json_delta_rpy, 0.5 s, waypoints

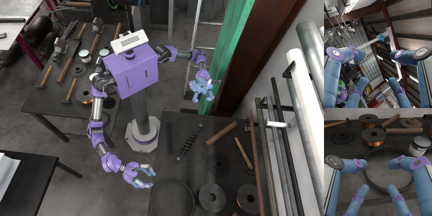R 731 -298 1108, 65 56 -51, 21 -78 -59, 70, tips 0 -45 179, 44 0 179, 0 44 179, -44 0 179. L 550 198 1437, 61 -64 48, 0 60 80, 77, tips 0 49 179, 48 0 179, 0 -48 179, -48 0 179. Camera 975 -352 2390, -43 27 -86, 55 84 -1

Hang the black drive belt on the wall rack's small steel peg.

{"right": {"position": {"x": 23.7, "y": 64.9, "z": -57.1}, "rotation": {"roll": -0.6, "pitch": 1.6, "yaw": 6.2}, "thumb": {"thumb_x": 0.0, "thumb_y": -0.4, "thumb_z": 0.4}, "index": {"index_x": 0.4, "index_y": 0.0, "index_z": 0.1}, "middle": {"middle_x": 0.0, "middle_y": 0.4, "middle_z": 0.1}, "ring": {"ring_x": -0.4, "ring_y": 0.0, "ring_z": 0.1}}, "left": {"position": {"x": 17.7, "y": -0.4, "z": 17.8}, "rotation": {"roll": -15.9, "pitch": 9.6, "yaw": 0.2}, "index": {"index_x": 0.4, "index_y": 0.0, "index_z": 0.1}, "middle": {"middle_x": 0.0, "middle_y": -0.4, "middle_z": 0.1}, "ring": {"ring_x": -0.4, "ring_y": 0.0, "ring_z": 0.1}}}
